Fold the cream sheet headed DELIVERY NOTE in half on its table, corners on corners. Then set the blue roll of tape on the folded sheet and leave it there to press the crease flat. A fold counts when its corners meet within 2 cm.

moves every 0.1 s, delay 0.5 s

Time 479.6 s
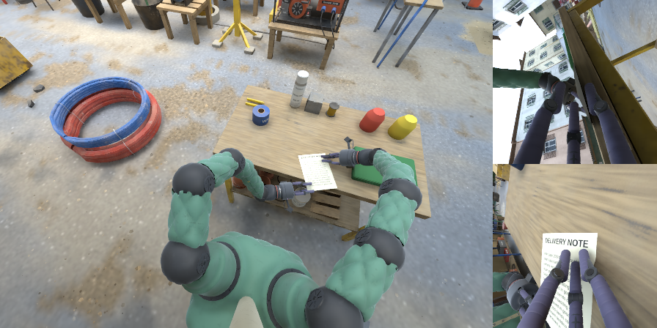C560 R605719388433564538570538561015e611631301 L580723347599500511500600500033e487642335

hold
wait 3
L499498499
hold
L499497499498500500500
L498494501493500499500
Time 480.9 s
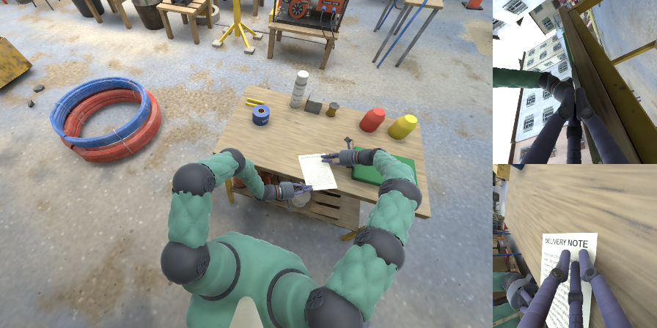C560 R605719388433564537570538561015e611631301 L580723347599500511500600499004e488642335

L498484506476500498500
L498484506476500498500
L499485506476500498500
L499486506476500499500
L499485507476499499500
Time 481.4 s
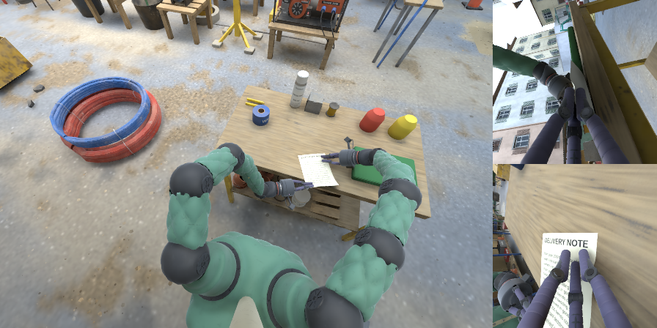C560 R605719388433564537570538561015e611631301 L580718349599502511502596471004e487636337

L498485508476499499500
L498486509476499499500
L498488510476499500500
L498489509476499500500
L498490510476498500500
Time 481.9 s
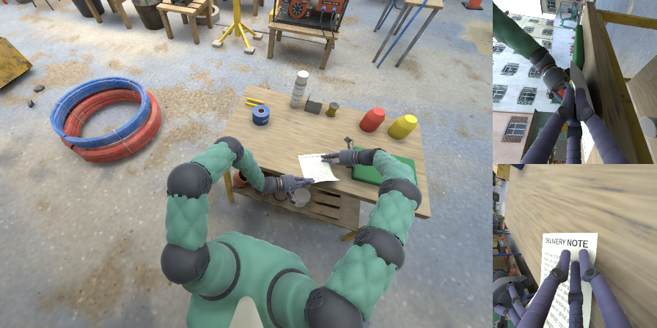C560 R605719388433564537570538561015e611631301 L580712352599504511503580440004e486629338

L498491509476498500500
L498492510476498500500
L498492511476498500500
L498493511476498500500
L498493511476498500500
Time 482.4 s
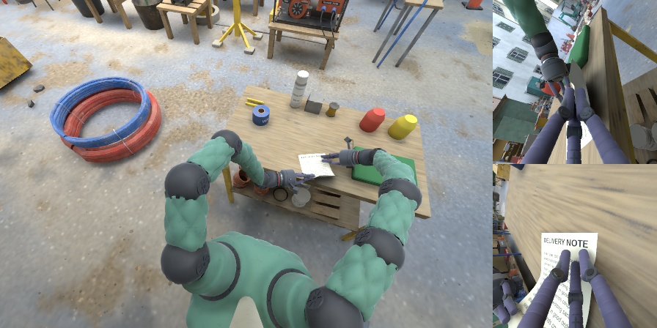C560 R605719388433564537570538561015e611631301 L579707356599507511505554416004e485623339

L497494511477497500500
L497495512477497500500
L497495512476497500500
L498496512476497501500
L498497512476497501500
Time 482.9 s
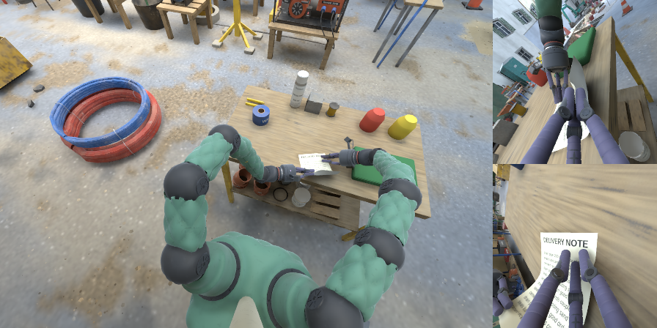C560 R605719388433564537570538561015e611631301 L579704360599511510508522403004e484619341

L498497513476496501500
L498498513476496501500
L498499513476496502500
L497500514477496502500
L497501515477495502500
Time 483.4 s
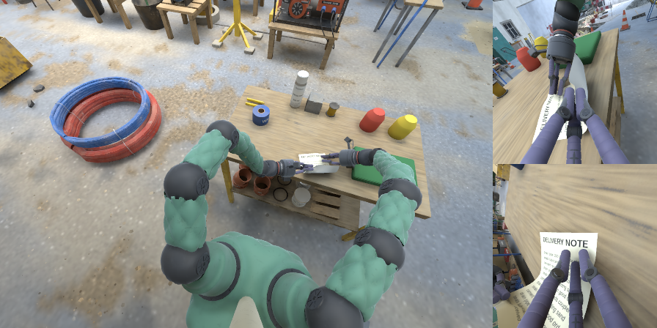C560 R605719388433564537570538561015e611631301 L578703365598515510512488401004e483615342

L497502517477494503500
L497504517477494503500
L497507520477494504500
L497511524477494505500
L496516527478494507500
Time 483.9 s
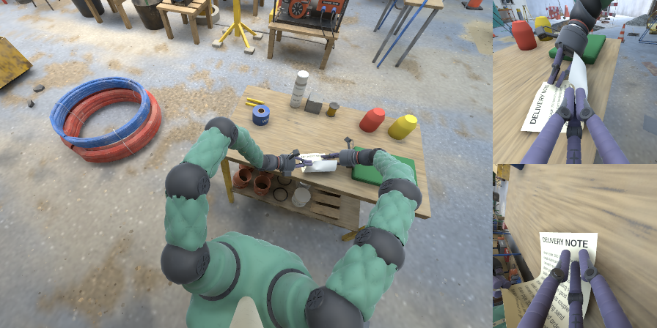C560 R605719388433564537570538561015e611631301 L578703371597521509518455412003e482613344

L496521529479493509500
L496524530482493510500
L496525527486494511500
L496523522491496510500
L497521514
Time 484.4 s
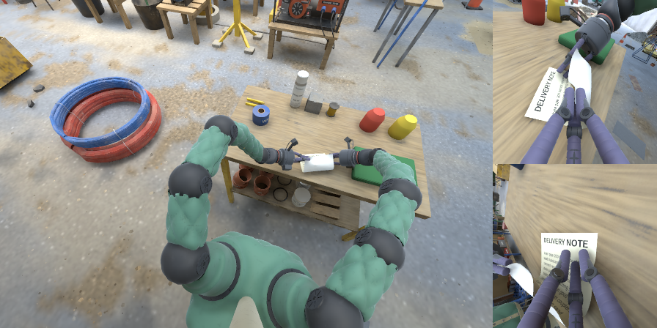C560 R605719388433564537570538561015e611631301 L577706380595529509528430434003e482614346

R498501498 L498516508498499503500
R499498499499501499500 L499509503
R505496498
R514495496
R525493493
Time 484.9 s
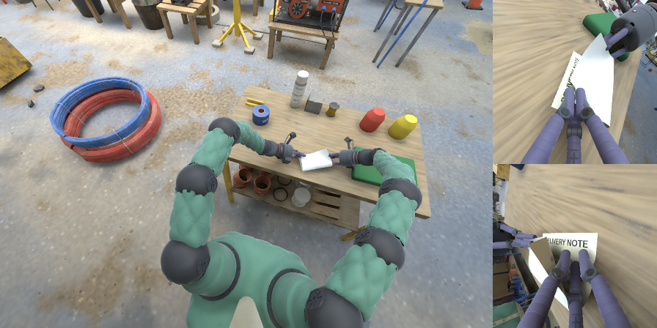C560 R605719388433564537570538560015e611631301 L576717391589544508542423452003e484619349

R532490490
R531487488
R524484489
R515485492
hold
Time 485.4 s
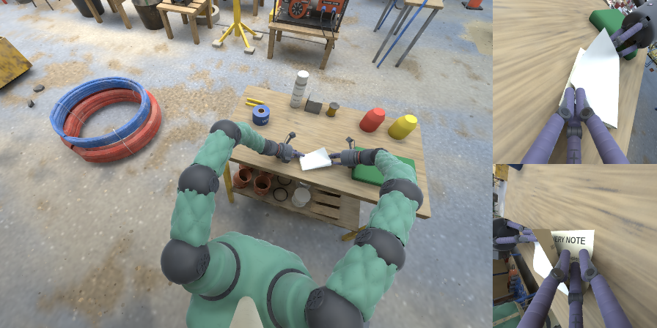C560 R608719387433564537571538560016e612631300 L576719393589545508543423453003e484622349

R501494497
hold
hold
hold
hold
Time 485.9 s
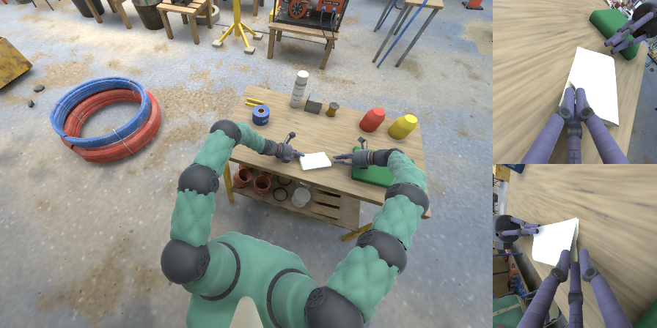C560 R619714384433565538571538560016e615632297 L576719393589545508543423453003e484622349

hold
hold
hold
hold
R495486500500505499540
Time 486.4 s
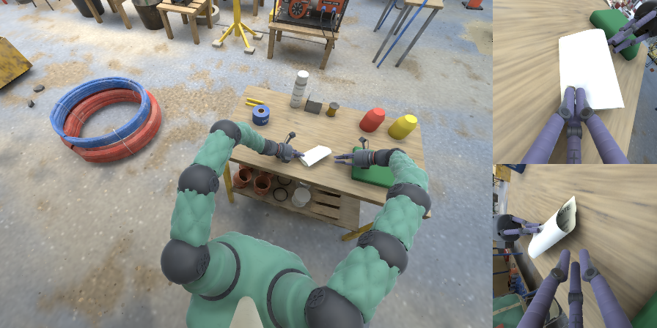C560 R619714383433565537571538560016e616631297 L576719393589545508543423453003e484622349

R491474501499511498540
R483468501498517497540
R474472499497521497540
R465483497497523497540
R460491496497524497530
R456498495496524497500
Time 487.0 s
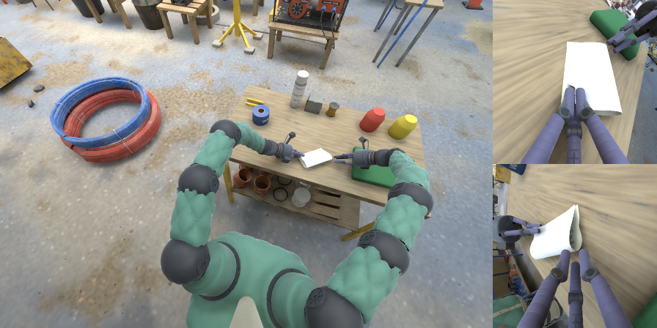C560 R618712383435565539572538557016e616630297 L576719393589545508543423453003e484622349

R457501494496524497500
R461506494496522497500
R467513493496519497500
R478525493497513498500
R489534493
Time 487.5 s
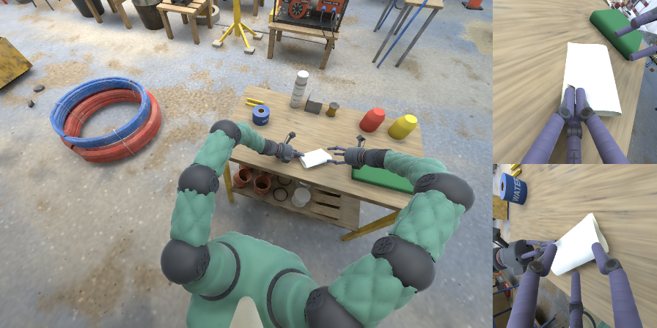C560 R606704384452569555588537531056e613603291 L576719393589545508543423453003e484623349

R497534495
R500526496
R500514498
R499506499
hold
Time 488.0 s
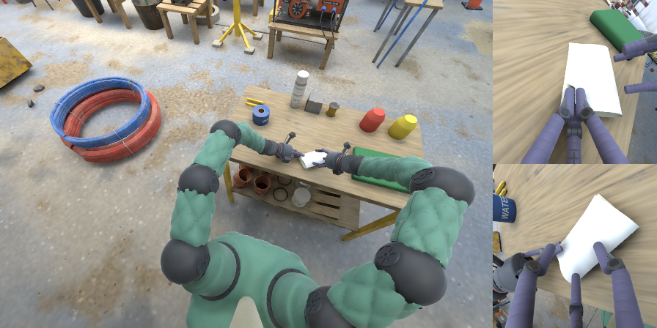C560 R593709382471573562594534504061e605595290 L576719393589545508543423453003e485623349

hold
L499500497499499501510
L499498497
L499496497
L499495497500500500500
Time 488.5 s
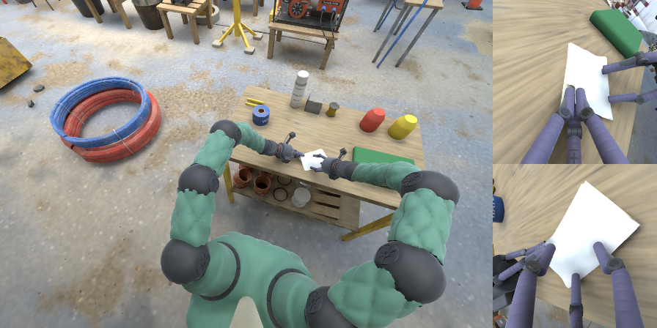C560 R593718381472573562594534503061e605602292 L576719393589545508543423453003e484623350

hold
L498495499
L487494498
L474490496500500501500
L469479493501501505500
L472467492502502510500
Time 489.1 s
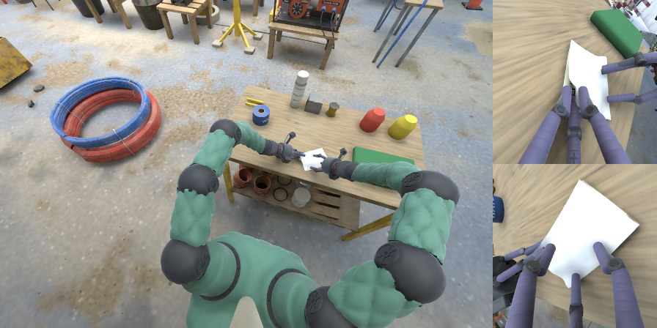C560 R593718381472573562594534503061e605602292 L576719393589546509544423454013e484621349

L479457490503503515500
L485453489503504518500
L490457490503503517500
L493466493502502513500
L496479495501502508500
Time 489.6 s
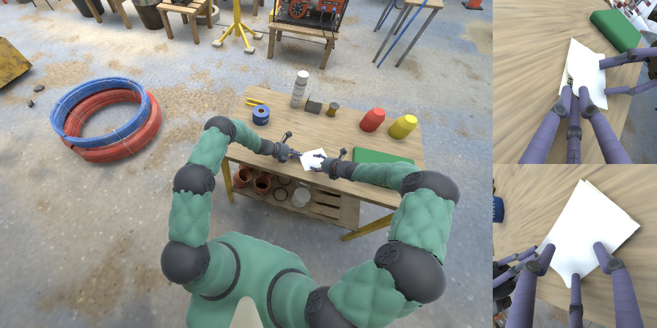C560 R593718381472573562594534503061e605602291 L570716392588547509545424454014e480616349

hold
hold
hold
hold
hold
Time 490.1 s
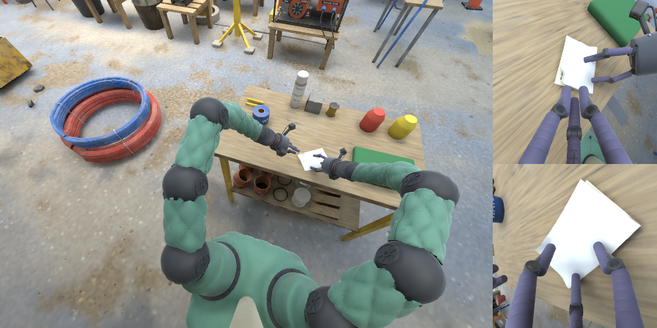C560 R593718381472573562594534503061e605602292 L563700388576564508559437449014e477593343

hold
L500499499
L500499498
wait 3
L511505502499499502500
L524511505498497504500
L538518508496496506500
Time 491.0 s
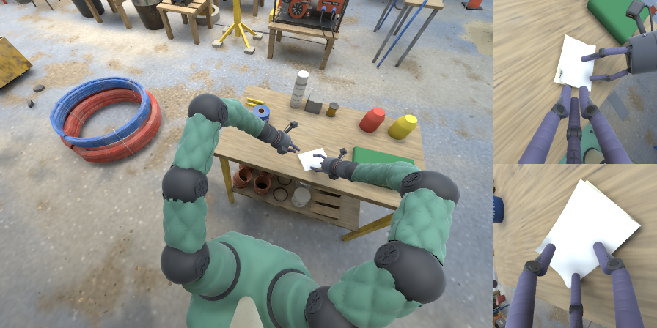C560 R593718381472573562594534503061e605602292 L563697388574567507560439448014e477591342

L544523509495495507500
L538530509496496506500
L526535508497497504500
L510534506
L499528504499499501500
L493522503
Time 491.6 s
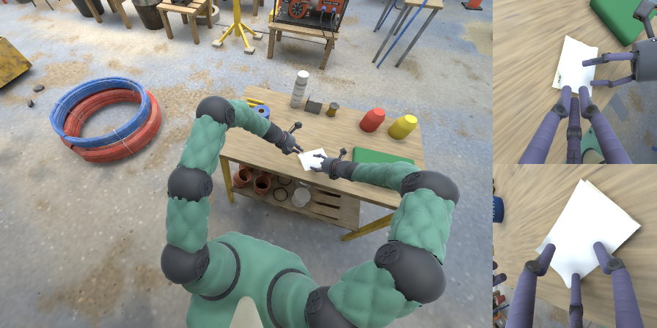C560 R593718381472573562594534503061e605602292 L569701389571570507563440451014e483594343

L492518502
L493511502
L495503501
L497490499
L498476498501500500500
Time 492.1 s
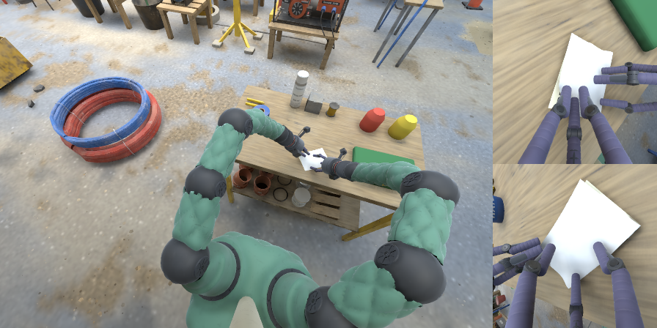C560 R593718381472573562594534503061e604602291 L579714392567574506569442456014e493607345

L492462495502501499500
L483454492503502498500
L471456488503503498500
L465463486504504497500
L467472486504504497500
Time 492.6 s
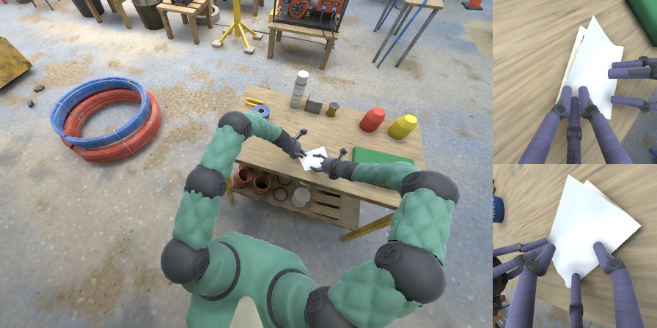C560 R593718381472573562594534503061e604602292 L577718393567574506569442457013e492610347

L473480488503504498500
L484488493
hold
L497498498
hold
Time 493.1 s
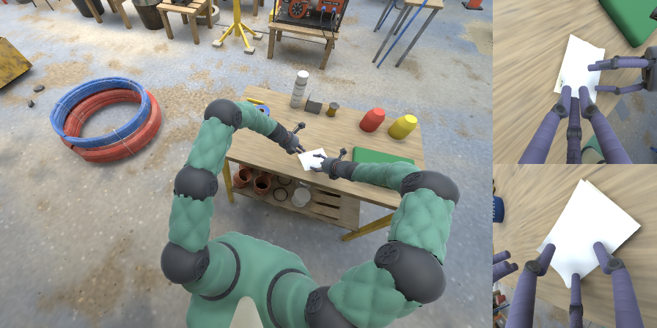C560 R593718381472573562594534503061e604602292 L570702390569572508566442453014e484595343

hold
hold
hold
R498495498 L491495511503502503540
R499487498 L482492523507505506540
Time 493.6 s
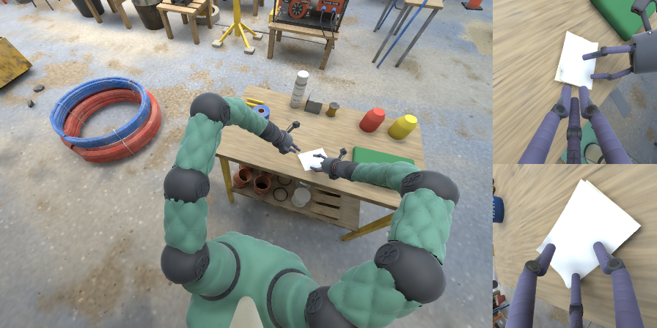C560 R593718381472573562594534503061e605602292 L563697388570571507564442449014e478589341

R501472497 L471488537510508510540
R507460494 L464488543512509513540
R520456485 L461488548513510515540
R534458475 L460490550514510516540
R545463468 L460492551514510516540
R550466464 L460494551514511516540
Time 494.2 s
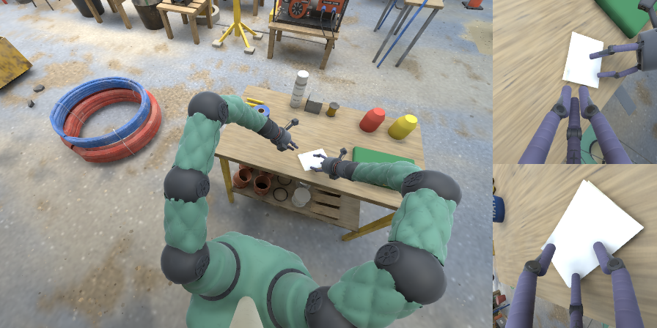C560 R593716380472573562594534503061e604601291 L559696392567573508564447444014e477589341

R552469462 L459497551514511516529
R551471463 L458499551514510515500
R544475468 L459501551514510515500
R533481475 L459503552514510515500
R520488485 L459505551514510515500
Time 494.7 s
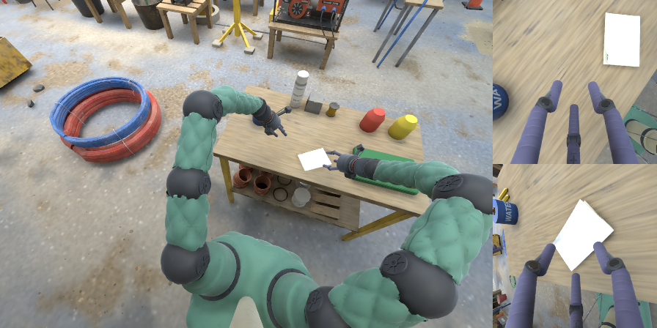C560 R605699373472573562594534503061e608588282 L544692413552584514563473427052e473589343

L461507549514510515500
R502497497 L466506542512508513500
L475504531509506510500
L485501518
L493500507503502503500
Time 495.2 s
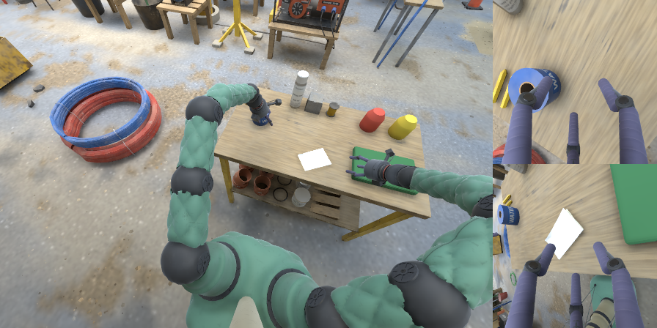C560 R623689360472573562594534503061e613580269 L527693435536590524553502415072e472598348

hold
hold
hold
L501509502501500499500
L503520505
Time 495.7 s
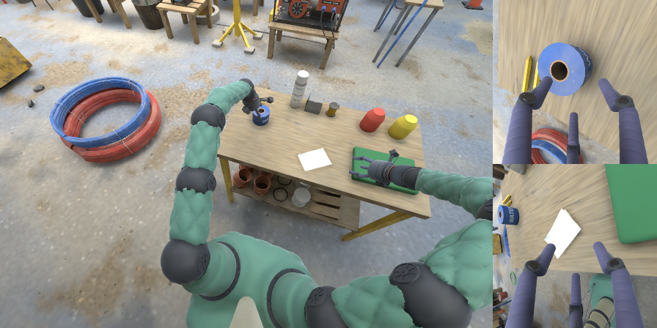C560 R625689359472573562594534503061e614580267 L516695449525591533543520412072e473608351

L504529506501500499500
L504531506
L504530506
L503530505
L503527504
L502523503
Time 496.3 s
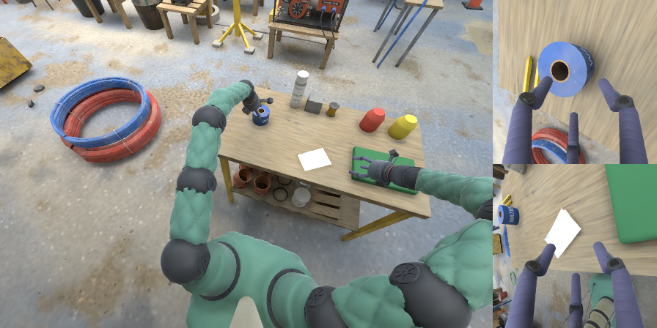C560 R625688359472573562594534503061e614580267 L516698451525590535542522412072e473612352

L501514501
hold
hold
hold
hold
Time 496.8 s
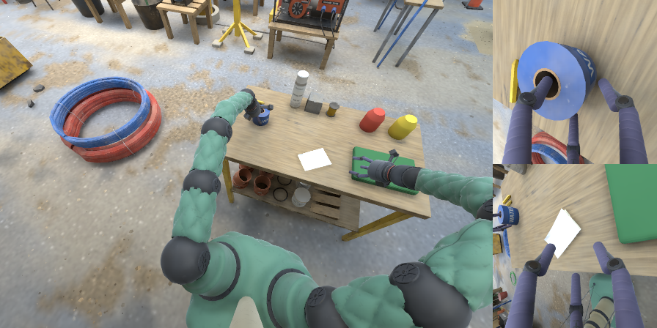C560 R625689359472573562594534503061e614580267 L518712454526590535542522412072e477626354

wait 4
L491496489497500502500
L485495479494500504500
L480494474493500505500
L481495474492500505500
R499498499 L486498480494500504500
